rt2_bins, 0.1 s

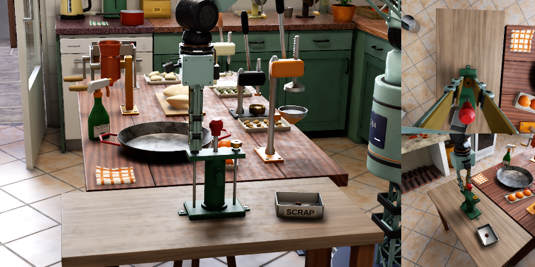R 878 435 981, 0 0 -100, -9 -100 0, 31. Camera 1190 2127 1562, -18 -93 -31, -98 18 1

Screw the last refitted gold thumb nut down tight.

0 128 128 128 128 128 97 238
